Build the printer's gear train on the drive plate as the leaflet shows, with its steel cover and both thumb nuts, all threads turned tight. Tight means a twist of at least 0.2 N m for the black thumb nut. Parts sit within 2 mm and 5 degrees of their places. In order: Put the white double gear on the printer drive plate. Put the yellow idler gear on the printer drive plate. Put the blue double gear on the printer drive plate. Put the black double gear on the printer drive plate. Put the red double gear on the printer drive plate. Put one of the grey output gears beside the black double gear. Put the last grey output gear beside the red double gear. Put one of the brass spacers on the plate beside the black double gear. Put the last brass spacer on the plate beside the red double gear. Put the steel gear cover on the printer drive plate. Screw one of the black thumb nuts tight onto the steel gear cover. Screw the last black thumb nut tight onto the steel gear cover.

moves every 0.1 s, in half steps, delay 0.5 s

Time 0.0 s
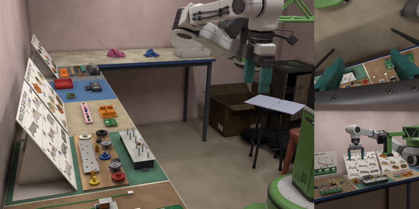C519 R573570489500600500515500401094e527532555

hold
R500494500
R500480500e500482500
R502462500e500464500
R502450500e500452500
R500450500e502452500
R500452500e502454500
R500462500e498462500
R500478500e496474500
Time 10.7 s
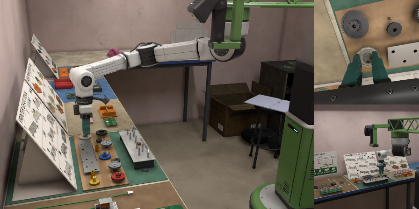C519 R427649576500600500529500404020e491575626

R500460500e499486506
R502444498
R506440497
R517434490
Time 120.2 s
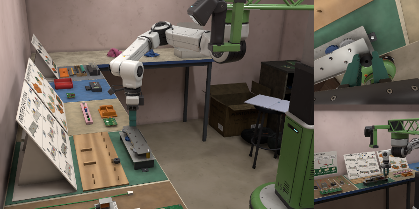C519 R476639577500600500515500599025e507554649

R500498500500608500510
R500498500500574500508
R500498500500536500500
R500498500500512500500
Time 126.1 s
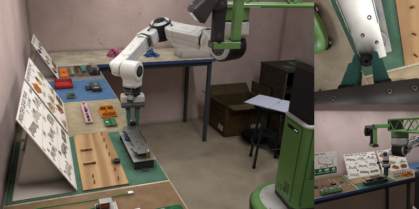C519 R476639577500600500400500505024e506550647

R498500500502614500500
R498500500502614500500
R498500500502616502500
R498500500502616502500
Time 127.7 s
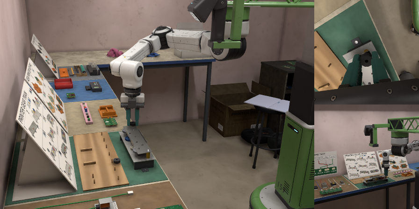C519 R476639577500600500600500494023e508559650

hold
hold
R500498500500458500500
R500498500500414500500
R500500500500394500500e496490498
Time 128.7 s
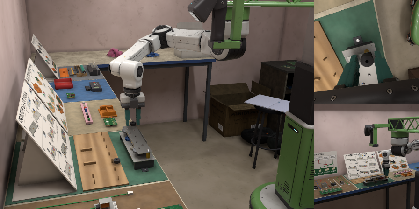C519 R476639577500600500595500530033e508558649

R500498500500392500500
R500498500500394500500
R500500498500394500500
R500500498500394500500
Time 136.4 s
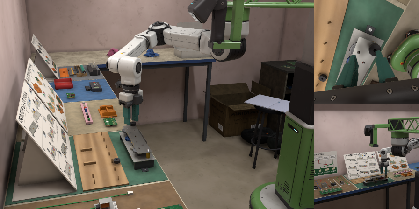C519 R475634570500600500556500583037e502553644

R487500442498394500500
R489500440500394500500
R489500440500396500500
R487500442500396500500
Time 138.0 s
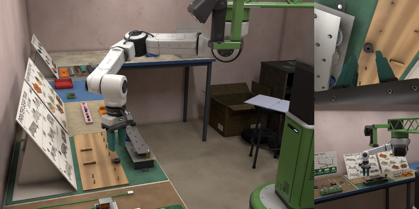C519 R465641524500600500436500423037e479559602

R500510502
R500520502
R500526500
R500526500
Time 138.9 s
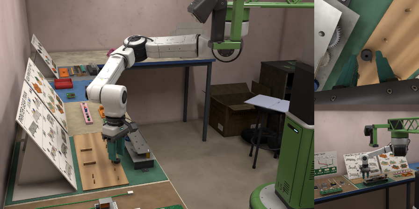C519 R465650523500600500449500414037e479564599

R502498500500500500463
hold
hold
hold
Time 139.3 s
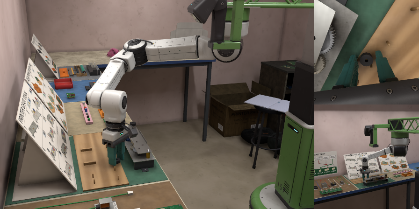C519 R465654523500600500449500414037e479567599

hold
hold
hold
hold
R500482500
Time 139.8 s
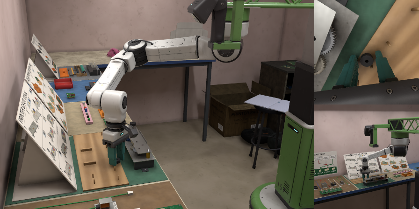C519 R465654523500600500449500414033e479567600

R500464500500496500500
R500448500500478500500
R504442500500456500500
R512438499500430500500
R523440497500410500500
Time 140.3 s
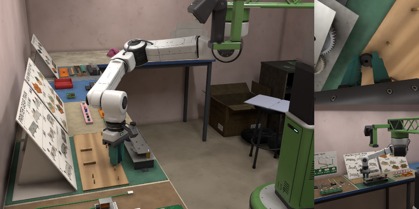C519 R465654523500600500449500414025e479567600

R541454497500400500500
R555470495500398498500
R565484494500400498500
R567494494500400500500
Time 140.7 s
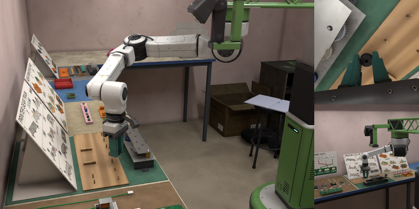C519 R465643523500600500469500405025e479559601

R569500494500398500500
R567502494500402500500
R559508495500422500500
R547514498500444500500
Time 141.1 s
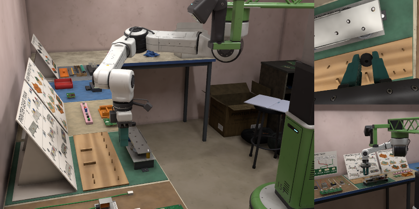C519 R474634522500600500540500408025e479554602

R527516497502470498500
R510514499
R500514500500500500500
R500512500
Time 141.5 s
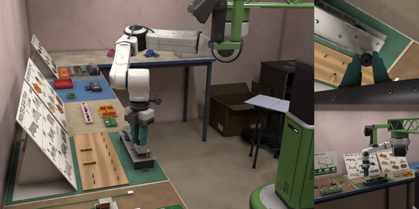C519 R489634521500600500590500457025e478553600

R500506500
hold
hold
R500502500500546500500
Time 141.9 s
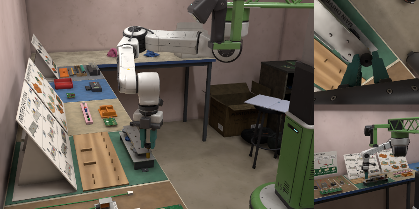C519 R494638521500600500597500475025e478554598

R500502500500592500500e501518506
R500502500500614500500
R500502502500616500500
R500502502500616500500
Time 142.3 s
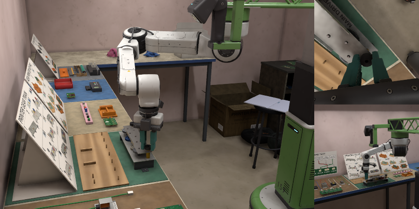C519 R494639521500600500597500475025e478555598

R500502502500616500500
R500502502500616500500
R500502500500616500500
R500502500500618500500
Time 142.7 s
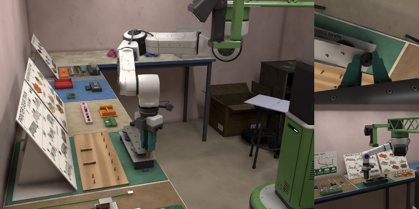C519 R494639521500600500555500416025e478558599

R500502502500618500500e503524504
R500502502500616500500
R500502502500616500500
R500502500500616500500
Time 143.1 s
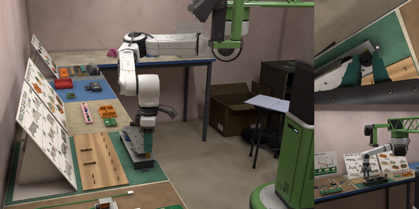C519 R494639521500600500475500403025e478560600

R500502500500616500500e504524502
R500502500500616500500
R500502502500616500500e506528503
R500502502500616500500
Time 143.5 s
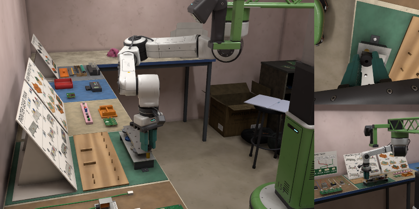C519 R494639521500600500411500454025e479564601

R500502500500616500500
R500502500500616500500e508532503
R500502500500616500500
R500502500500616500500
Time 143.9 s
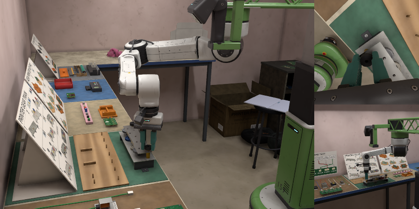C519 R494639521500600500407500536025e480569602

R500502500500616500500
R500502500500616500500
R500502500500616500500
R500502500500616500500e512540501
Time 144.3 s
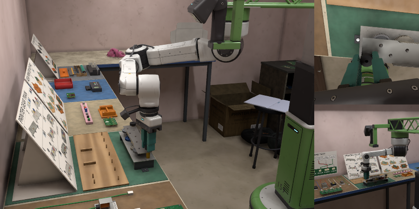C519 R494639521500600500464500593025e481575602

R500502500500610500510
R500502500500576500508
R500502500500536500500
R500500500500512500500
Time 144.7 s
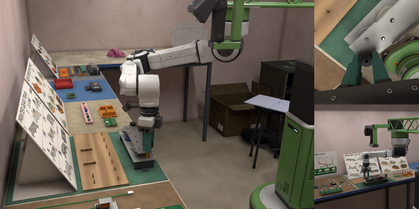C519 R494639521500600500545500589025e483581603

hold
hold
hold
hold
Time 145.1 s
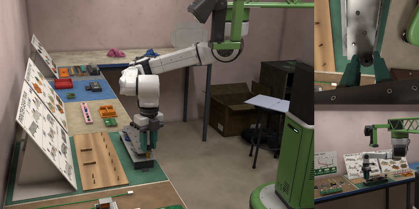C519 R494639521500600500586500552035e485587603

hold
R500500500500454500500
R500500500500408500500
R500498500500386500500
R500498500500386500500
R500500502500386498500e492472499
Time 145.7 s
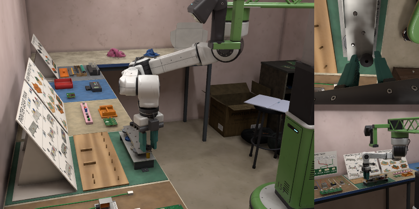C519 R494639521500600500586500551033e485587603

R500500500500384498500
R500500500500384500500
R502498500500386500500
R500498500500386500500
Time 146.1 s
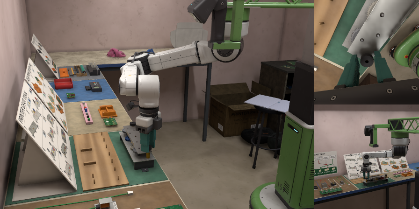C519 R493639521500600500530500596033e482579603

R500498500500386500500
R500500502500384500500e498484502
R500500500500384498500
R500500500500386498500
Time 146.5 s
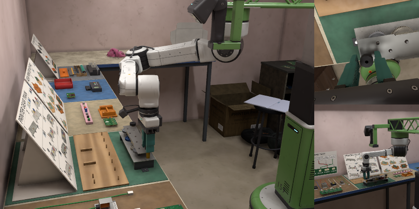C519 R493639521500600500449500586033e481573602

R500498500500386500500
R502498500500386500500
R500498500498384500500
R500500500500384498500
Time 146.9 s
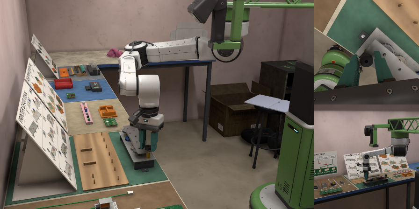C519 R493639521500600500402500519033e480569601

R500500500500386498500
R500498500500386500500e498486498
R500498502500386500500
R502500500500384500500
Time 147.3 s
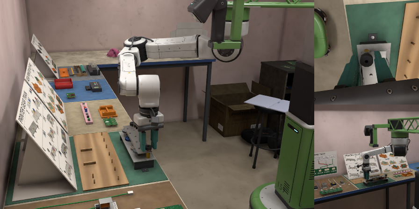C519 R494639521500600500414500449033e479564600

R500500500500384500500
R500498500500386500500
R500498500500386500500
R500500500500384500500e500496498
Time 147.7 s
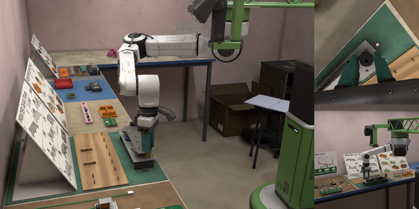C519 R493639521500600500491500400033e478560600

R500500500500392500467
R502500500500426500500
R502498500500464500500
R500498500500488500500
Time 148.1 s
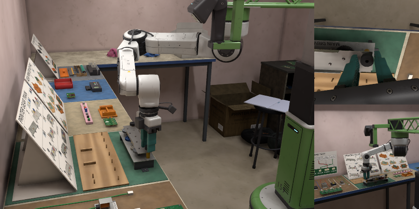C519 R493639521500600500568500426033e478556598

hold
hold
hold
hold
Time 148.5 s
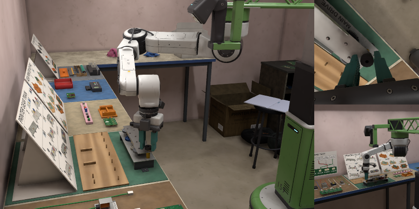C519 R494639521500600500596500473025e478555598

R500498500500546500500
R500498500500592500500
R500500500500614500500
R500500500500616500500
R498500500500616500500
R498500500500614500500e502516502
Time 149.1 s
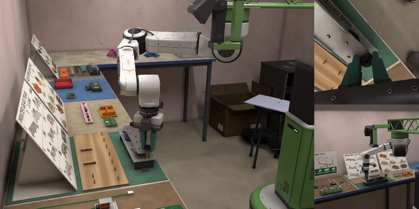C519 R494639521500600500593500463024e478556598

R498500500500614500500
R498500500500616500500
R498500500500616500500
R498500502500616500500e503520508
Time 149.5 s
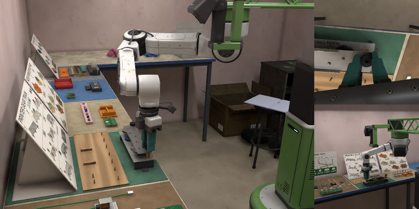C519 R494639521500600500545500411023e478557599

R498500502500616500500
R500500502500614500500
R500500502500614502500e503522504
R500500502500616502500
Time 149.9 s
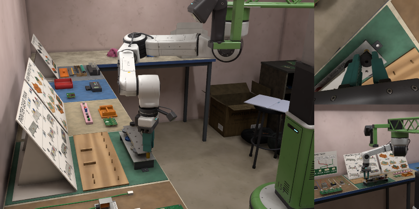C519 R494639521500600500464500407023e478560599

R500500502500616500500
R500500502500614500500
R500500502502614500500e505528505
R500500502502616500500
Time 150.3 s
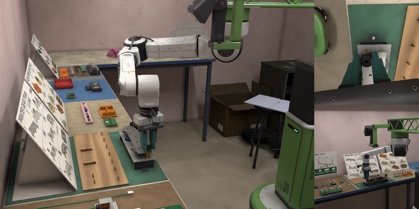C519 R494639521500600500403500474023e479565601

R500500502500616500500
R500500502500616500500
R500500502500614500500
R500500500500614500500e510536501
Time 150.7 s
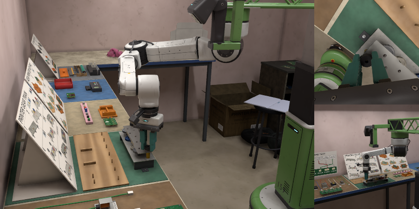C519 R493639521500600500416500554023e480570602

R500500500500616500500
R500500500500616500500
R500500500500614500500
R500500500500608500510
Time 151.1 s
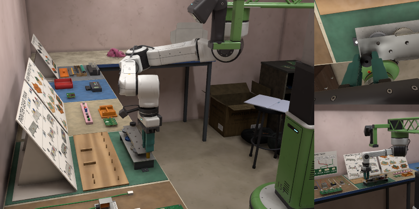C519 R493639521500600500475500597023e481574602

R500500500500574500500
R500500500500536500500
R500500500500512500500
hold
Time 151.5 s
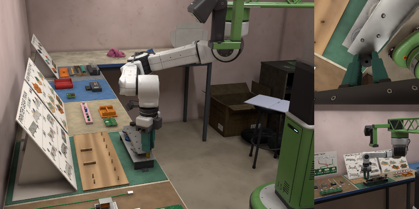C519 R493639521500600500555500584023e483581603

hold
R502498500500500500500
hold
hold
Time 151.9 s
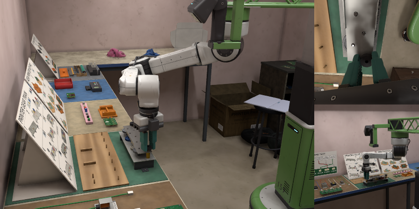C519 R493639521500600500586500551029e485586603

hold
R500500500500454500500
R500500500500406500500
R500500500500386500500
R500498500500386500500
R500498500500386500500e492472497
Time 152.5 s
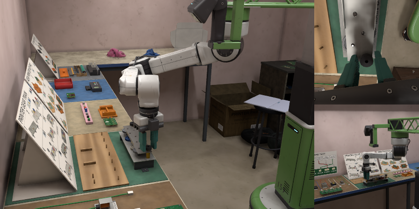C519 R494639521500600500586500550033e484586603

R500498500500386500500
R500500500500384500500
R502500500500384500500
R500500500500386500500
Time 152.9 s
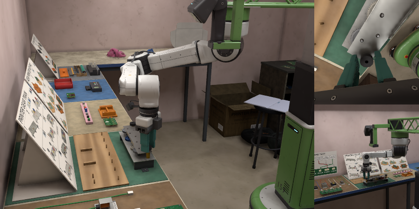C519 R493639521500600500530500596033e482579603

R500498500500386500500e495476493
R500498500500386500500
R500500500500384500500
R500500500500384498500
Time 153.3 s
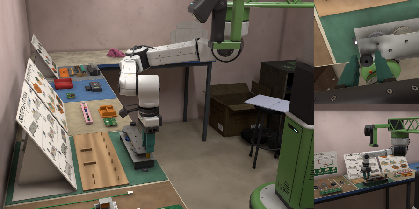C519 R493639521500600500458500591033e481574602

R500500500500386500500
R500498500500386500500e498488498
R502498500500384500500
R502500500500384500500
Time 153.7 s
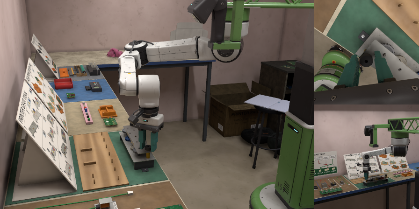C519 R493639521500600500402500519033e479567601

R500500500500386500500
R500498500500386498500
R500498500500386500500
R500500500500386500500
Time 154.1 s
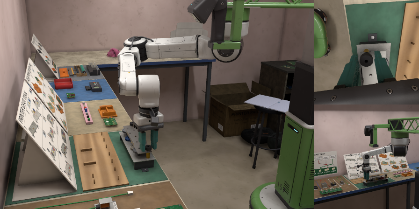C519 R493639521500600500420500440033e479564600

R500500500500384500500
R500500502500384500500
R500500500500386500500e498490500
R500498500500386500500
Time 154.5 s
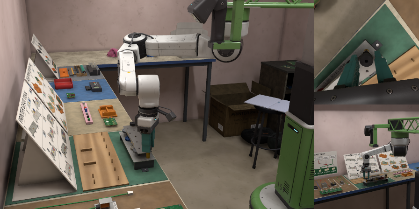C519 R493639521500600500481500402033e478560600

R500498500502392500467
R502498500500426500500
R500500500500464500500
R500500500500488500500
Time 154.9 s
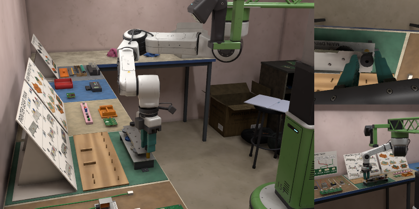C519 R493639521500600500568500427033e478556599

R500500500500496500500
hold
hold
hold
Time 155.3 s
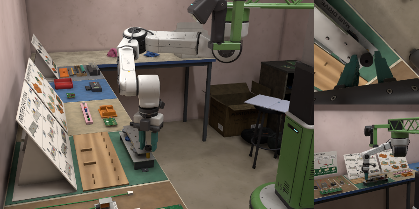C519 R494639521500600500596500472031e478555598

hold
R500500500500546500500
R500500500500594500500
R500500500500614500500
R500500500500614500500
R498500500500614500500e503522506
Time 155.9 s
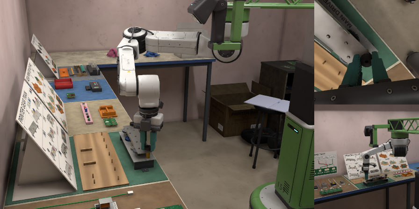C519 R494639521500600500597500475023e478554598

R498500500500616500500
R498500500500616500500
R498500500500616500500
R498500500500614500500
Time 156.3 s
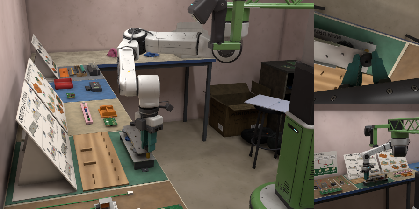C519 R494639521500600500563500422023e478556598

R498500502500614500500
R498500502500616500500
R500500502500616500500
R500500502502616500500
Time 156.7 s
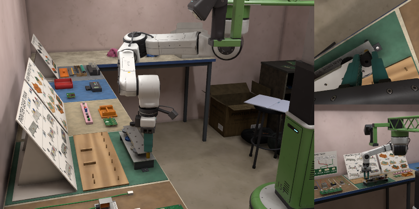C519 R494639521500600500474500404023e479560600

R500500502502616500500e501524504
R500500502500614500500
R500500502500614500500
R500500502500616500500
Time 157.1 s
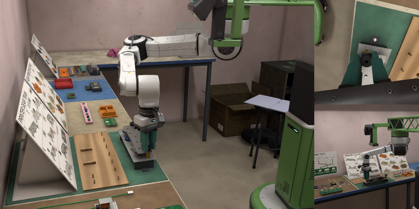C519 R494639521500600500416500446023e479563600

R500500502500616500500e506526503
R500500502500614500500
R500500502500614500500
R500500502500616500500e508530501
